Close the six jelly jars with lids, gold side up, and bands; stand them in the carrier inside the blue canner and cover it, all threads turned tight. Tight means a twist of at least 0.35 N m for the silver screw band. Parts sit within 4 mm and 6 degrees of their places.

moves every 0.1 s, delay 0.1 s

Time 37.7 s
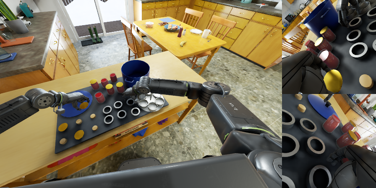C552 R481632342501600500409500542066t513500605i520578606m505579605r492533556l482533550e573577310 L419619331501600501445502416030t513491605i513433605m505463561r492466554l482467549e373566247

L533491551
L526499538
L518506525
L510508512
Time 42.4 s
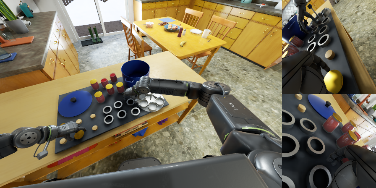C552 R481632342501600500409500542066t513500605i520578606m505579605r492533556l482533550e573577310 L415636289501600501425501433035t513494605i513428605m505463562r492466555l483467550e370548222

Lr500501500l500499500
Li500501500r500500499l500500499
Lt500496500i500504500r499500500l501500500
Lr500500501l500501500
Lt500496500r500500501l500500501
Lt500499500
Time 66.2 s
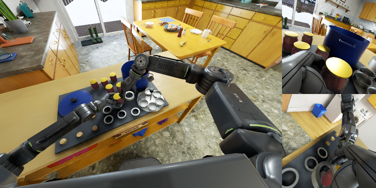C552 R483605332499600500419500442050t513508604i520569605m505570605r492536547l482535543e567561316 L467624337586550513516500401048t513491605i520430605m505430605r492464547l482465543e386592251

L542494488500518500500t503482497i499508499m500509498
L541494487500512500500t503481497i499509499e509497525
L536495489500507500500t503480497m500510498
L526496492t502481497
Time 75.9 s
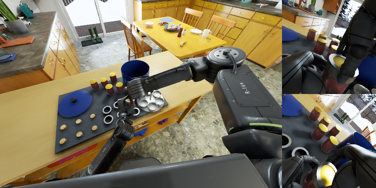C552 R482613332499600499465500594048t510509604i520569605m506571605r492536547l481535542e563546318 L482624331543546578588500452049t511492605i520430606m506430605r491466549l482466544e440627229

Lt505468493i499513498m499515496r500499500
L501499499t505470494r500499499l500499499
Lt505473494
Lt504477496i499510499m499512498
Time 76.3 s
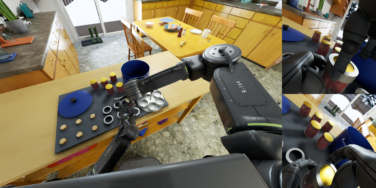C552 R483613332500600500471500596049t512509604i520569605m506570605r492536547l481535542e562545318 L482624331540545580590500456047t512491605i520432605m506431605r491465548l482465543e442627229

Lt502488499i499505500m500506499
R500499499500499500500e499493500 L499499499500501500500t499500500i500500501m500500501r500500501l500501501
R500499499501490500500e505490499 L499499499500507500500t500501500i500499500m500499500
R500498498501473499500 L498499500500516500500t500501500i500499500m500498500e468497504
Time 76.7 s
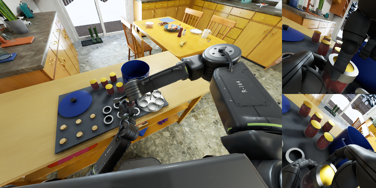C552 R483613332500600500469500595049t513508604i520569605m505570605r492536547l481535542e561545318 L482624331541546579589500454050t512493605i520430606m506430606r492465548l482466544e441627229

R500499498502454499500 L498500501500527500500t500501500i500498499m500498499
R501499497501437499500e531481491 L497500502500537500500t500502500i500497500m500497500
R501498497501432500500 L496499503500540500500t500506500i500494500m500494500r500500502l500500501
R502497498501437501500 L496498502500537500500m500496500l500500503
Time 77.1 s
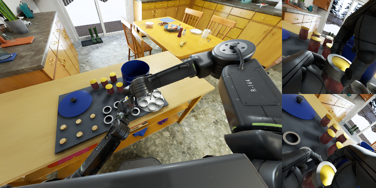C552 R483614331502600500424501565049t513508604i520569605m505570605r492536547l481535542e569540316 L482624332564546562570500429057t512495605i520427605m506426605r492465549l481466544e423623233

R501495500501446502500 L496498501500532500500t501504500r500502503
R500494502501452502500e503494498 L497498501500528500500t501501500r500502503l500500503
R499494503501451502500e511534502 L497499501500529500500t501499500r500501503
R500495502500446502500e514564504 L498499503500532500500
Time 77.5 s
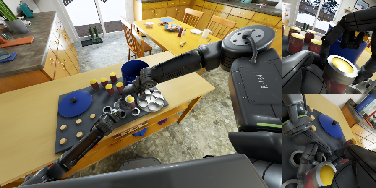C552 R483613332502600502401501515049t513508604i520569605m505570605r492536547l481535542e571536315 L483624332580546539543500410063t513499605i520423605m506424605r492467553l481466548e405614241

R501497500499441502500e502566505 L498499504500535500500r500500502l501500501
R502497498499439502500 L498499504500535500500r500500502l501501502
R501497497499444503500 L495499504499531500500t500497500i500504500m500504500
R500497497499459502500 L492498503499521500500t500492500i500509500m500510500
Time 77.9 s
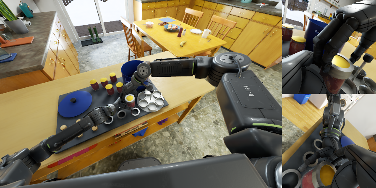C552 R483613332500600501410501456049t513508604i520569605m505570605r492536547l481535542e570553316 L484624331589546507508500400061t513498605i520424605m506424605r492467555l482467550e391597256

R500498497500476502500 L492498503500512500500t500489500i500512500m500512500
R501498498500489501500 L495499501t500489500i500511500m500511500
R502498499500501500500e500499500 L500499498500500500500t500499500i500501500m500501500
R502499499500520500500e512492498 L503500496500490500500t501479497i499507499m499508498r500499499l500500499
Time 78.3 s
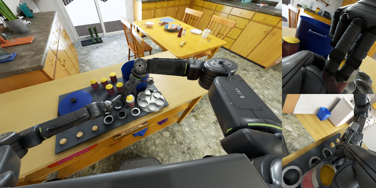C552 R483613331498600500421499438048t513509604i520569605m505570605r492536547l481535542e566556317 L482624332589545498498500400049t513493605i520432606m506432606r492467555l482467550e387588262

R501499499501538499500 L503499495500479500500t503462490i498516497m499516495r500500497l500500498
R500499499501552499500e525471494 L502500494500470500500t504454484i498522495m499522492e535568446
R500498498501552500500 L499499495500468500500t504457485i498523495l501500498e540563448
R500497498500538502500 L497499497500475500500t504456483i498526493m500526491r500500498l501499498
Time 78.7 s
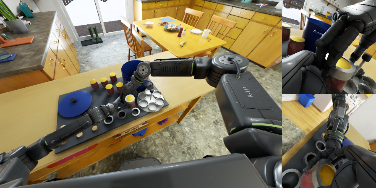C552 R483613332501600502402501478049t513508604i520569605m505570605r492536547l481535542e573549315 L483624331587546518521500402046t513489605i520431605m505431605r492467553l482467548e395604249

Lr500500498
R500498499 L497499500r500500498l500500498
Li498525494r500500498l500500498
R500499499500501500500 Lt504457485i498523495m498523493r500500498
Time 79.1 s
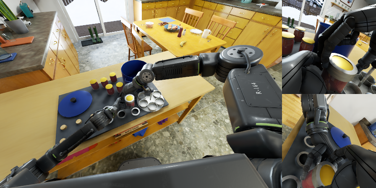C552 R483613332499600502400499496048t513509604i520569605m505570605r492536547l481535542e574545315 L482624332584546529533500406046t513490605i521432605m507432605r492467551l482466546e400610244

Lt504460486i498521495m498521493r500500498l500500498
Lt503462488i497520496m498520494r500499498
R501498499 Lt503465490i497518497m499519495l500499498
R501498499500505500500 L500499498500497500500t503466491i498517497m499518495
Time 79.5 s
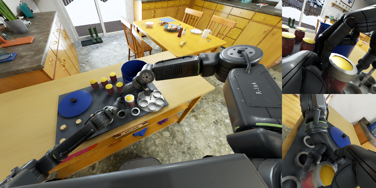C552 R483613332499600502400499497048t513509604i520569605m505570605r492536547l481535542e574545315 L482624332584546529533500406046t513491605i520432605m505432605r492466548l482466544e400610244

R501499499500519499500 L501499497500489500500r500499499
R501499499500531499500e497480499 L501499496500482500500
R501498498500529500500 L501499496501483500500t503465490i498518496m500518495
L500499497501488500500t503463489i498520496m500519495r499499499
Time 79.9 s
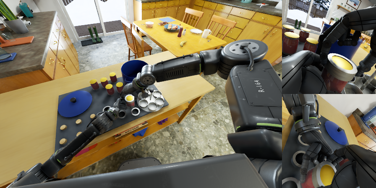C552 R483613332500600501402500520049t513509604i520569605m505570605r492536547l481535542e573540315 L482624332579546540545500411046t513491605i520432605m505432605r492465547l482465543e407615239

Lt503459486i498522495m500521493
Lt503457485i498523495m500522493
R500499499 Lt503457484r500499500
hold
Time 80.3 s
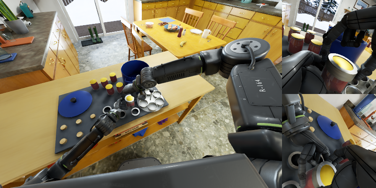C552 R483613332499600501404499527049t513509604i520569605m505570605r492536547l481535542e574540314 L482624332577546544550500413046t513491605i520433605m506432605r491464547l482465543e409617237

Lt503457485
R501499498500503500500 L500499498500498500500
R500499498500519499500e502517501 L501499498500489500500t503459486i498521495m499521494
R500499499500534499500 L502499497500480500500t503460487m499520494
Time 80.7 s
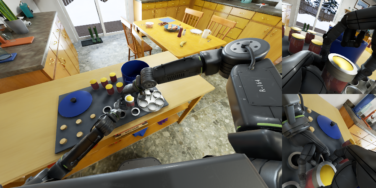C552 R483613332500600501405499530048t513509604i520569605m505570605r492536547l481535542e574541315 L482624332576546546552500414046t512491605i520433605m506432605r491464547l482465543e411618237

R500498500501534500500 L502499497500480500500t503462488i499519496
R501497500501524501500 Lt504463489m500519495
L500499498i499518496
Lt504464490m499518495
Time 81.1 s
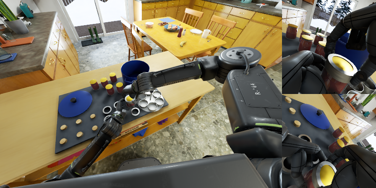C552 R483613332500600501418499557049t513508604i520569605m505570605r492536547l481535542e574547315 L482624332567546558565500424046t512491604i521433605m506432605r491464547l482465543e421623232

hold
Li498517497
R500498499 Lt503472494i498513498m500514497
R500498499501499500500 Lt501490499i499505499m500505499
L500499499500501499500t500501500i500499500m501500500
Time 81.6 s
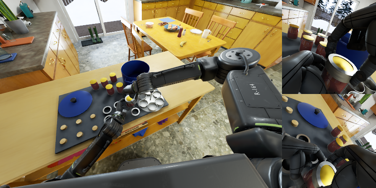C552 R483613332500600501418499557049t513508604i520569605m505570605r492536547l481535542e574547315 L482624332567546558566500425047t512491604i520432605m506432605r491464547l482465543e421623232

Lt500501500m500499500
R500498499500499500500 Lt500502500i500499500m500498500
Lt500502500i500498500m500498500
R500498499500497500500 L500499499500501500500t500505499i500495500m500495500r500501501l500500501
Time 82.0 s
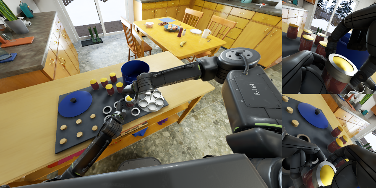C552 R483613332500600502417499556048t513508604i520569605m505570605r492536547l481535542e574547315 L482624332568546558565499424052t512494604i521430605m506429605r491464547l482465543e421623232

R500499499503485499500 L499500500501508500500t500508500i500489500m500490500r500500503
R501499498505471498500 L499500501501517500500t501505500i500492500m500492500r500501504l500502504
R501499497504458498500 L498500502501525500500t501501500i499497500m499497500r500503504l500501503
R501499499503451499500 L497500503500529500500i499502500m499502500r500502505l501501505
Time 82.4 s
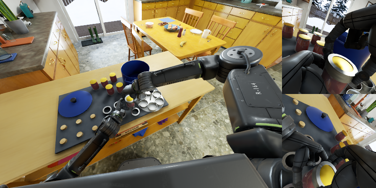C552 R483614332502600505407500536048t513508604i520569605m505570605r492536547l481535542e574544315 L482624332575545549555500416067t512500604i520421605m506421605r492465551l482467546e413620235

R500497500502446500500e499514501 L497499503500533500500t500498500
R500497501501440501500 L497499503500536500500r500499503l501501503
R500497500500438502500 L497499504500536499500r500500502l500500501
R501497498499440503500 L496499504499534499500r500500501l500500501
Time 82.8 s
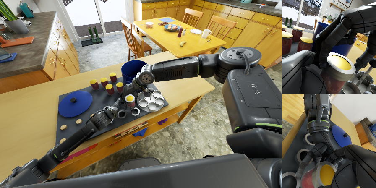C552 R483614332501600507402502478048t513508604i520569605m505570605r492536547l481535542e573550315 L484625332587545519521501402062t513498604i520423605m505423605r492466555l482467549e396605249

R500496497499451503500 L493498504499526500500t500493500i500505500m500506500l500500501
R500497497499467502500 L492498503500516500500t500488500i500510500m500511500
L493498502500508500500t500487500i500511500m500512500
Lt500490500i500510500m500510500
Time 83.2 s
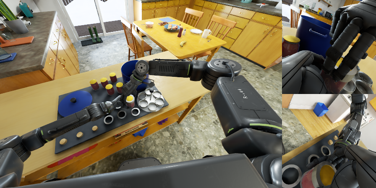C552 R483613331496600504421499439048t513508604i520569605m505570605r492536547l481535542e569557316 L482624332590544499499500400049t513492604i520430606m505430605r492466555l482467550e388589261

Rt502538489m501480495 Lt501484498i500505499m500506498r500500499l500500499
Lt502466492i499512498m500514496r500500497l500500498
R501499499500506500500 L502499498500497501500t504453483i498519496m500520493l501500498
R501499499500517500500e511491498 L502499497500491501500t504456483l501500498
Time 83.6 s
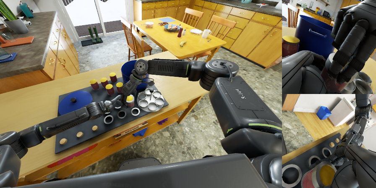C552 R483613332495600504421499438048t512509604i520569605m507570605r492536547l481535542e568557316 L482624332589545498498500400046t512490604i520431605m505430605r492466553l482467549e387588262

R501499498500528500500 L502499495500484500500t505454482i498523495m499525492r500500498l501499498
R501498498501535500500 L501499495500480500500i498524495r500500498
R500498498501532500500 L499499496500480500500r500500498l500500498
R500498499500522500500 Lt506456482r500500498l500500498
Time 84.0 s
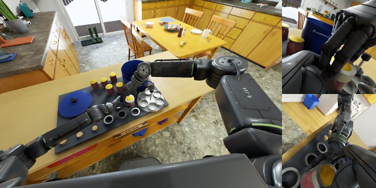C552 R483613332497600506406500465048t511509604i521569605m507571606r492536547l481535542e573552315 L482624332588545512514500401045t512488605i520431605m505430605r492466551l483466546e393601252

Rt505537490i496480497 Lt505457483i498523495m500525492r500500498
Lt505458484m500524493r500500498l500500498
Rt508536490m498480494 Lt504459485i498522496r500499498
Lt504460485m499523493l500499498
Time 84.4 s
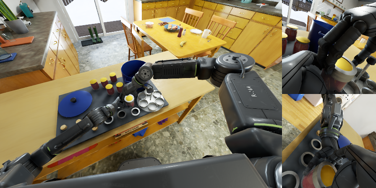C552 R483613331498600505403499474049t509509604i520569606m507571606r492536547l481535542e574551315 L482624332587545518520499402046t513489605i521431605m506430605r492466549l482467544e395605248

Rt509537490i497480496m498479494 L500499498501499500500t504460486i498521496
Rt509538489 Lt504461486r500499499
Rt509539488i497479496m499478494 L500499499i497521496
hold
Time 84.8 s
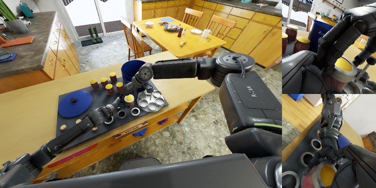C552 R483613331497600505403499474049t511509604i520569606m507571605r492536547l481535542e574551315 L482624332587545519521500402046t512489605i521431605m506430605r492465547l482465543e395605248

R501499500501508500500 L501499498500495500500
R501499500501521500500 L501499497500488500500e518520484
R501498499501526500500 L501499497500485500500t506460485r499499499l500499500
L500499497500487500500
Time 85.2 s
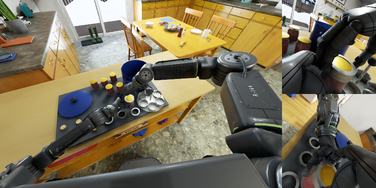C552 R483613331498600506401499488048t509509604i520569606m508571605r492536547l481535542e575548315 L482624332586545525528500404045t511488604i520430606m505429606r492465547l482465543e398609245

R501498499500512500500t512539488m497478494 Lt507459485i498524495m499525492
Rt516538489 Lt507458483i498525494m499527491
Rt518537490i496481496m497478494 Lt507457483i497526494
hold
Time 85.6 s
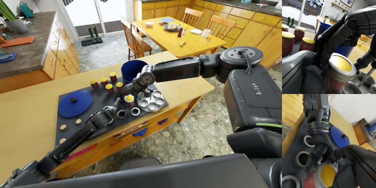C552 R483613331498600506400499496048t506509604i521569606m507571606r492536547l481535542e575546315 L482624332585545529533499405045t511488604i521430606m506429606r491464547l482464543e401611243

Rt518535490m497479494 Lt509457483
R502498501501498499500t518535491i496482497m497480495 L499499499501500500500t505477495i498513498m499515497
R502498501501491499500t518534491 L499499499501504500500t501500500i501500500m500501500
R502498501500488500500e498509501 L499499500501506500500t500501500i500499500m500499500
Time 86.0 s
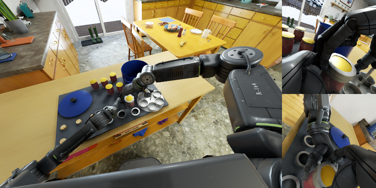C552 R483613331498600506400499493049t511509604i520569606m506571605r492536547l481535542e575546315 L482624332585545527531500405047t510489604i521430606m506428606r491464547l482464543e400610244

R501499501500490500500t514536490 Lt501501500i500498500m500499500
R500498499500495500500t503539488i498480496m500482495 L499499500500502500500t501500500i500498500m500498500
Rt496542487i499478496m501483495 Lt502500500i500497500m500497500
Rt493541487i500478496 Lt503509500i500492500m500492500r500501503l500502502
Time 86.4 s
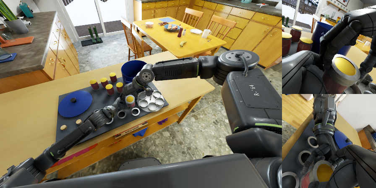C552 R483613332498600506401499484046t527509604i517569605m504567605r492536547l481535542e574548315 L482624332586545524527500404053t509493604i521428606m506426606r491464547l482464543e398608245

Rt492541487 Lt504512500i499490500m499490499l500501502
Rt492541488i501479496 Lt504511500i499493500m499493499r500502506l501502505
Rt492540487 Lt502504500i499499499m499498499r500500504l501501502
R504498500t492540488 L498498499t500499501i500502500m500503500r500500502l501502503
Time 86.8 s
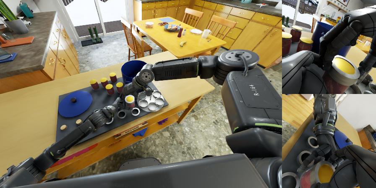C552 R483613332498600506401499485048t520508605i518569606m504568606r492536547l481535542e574548315 L482624332586545524527500404073t513504604i520419606m505418605r491466552l482467547e398608245

R510498501t494538489i499480497 L493495497t499497501i500502500r500500502l501501502
R520496501500504500500t496537490i499481497m501482495 L483491500500499500500t499497500i500501500
R531495500500509500500 L469487505500497501500t500498500
R538493498500516500500t500535491i499482497e533485485 L457486515500494501500r500500502l500500501
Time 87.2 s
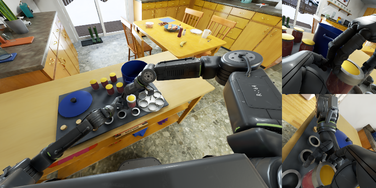C552 R488613332499600506401499488049t513508605i519569606m506570606r492536547l481535542e579548313 L478622332586545525528500404067t512501605i520421605m505421606r491466554l482468549e395605244

R539493496500521500500m500482495 L449487525500490502500
R536492495500524500500t502534491i498483497 L446489532499487502500
R534492494499525500500 L444491537499485502500l500499501
R533492495499525501500 L444492539499484502500e491486510
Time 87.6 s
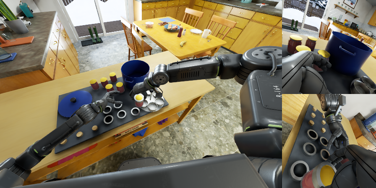C552 R499611331500600506401499511049t512508604i520569606m506570606r492536547l481535542e589542308 L461619342582547534539500408067t513500605i520421605m505421606r491466555l482468550e389599245

R533491497499526501500t503537490i498482497m499481494 L443492540499484503500e493487512
R533491500500526501500t503538489i498481496m499480494 L445494539499485503500
R532491503499526500500 L448497537499486503500
R532492506499526500500 L457502530500489502500
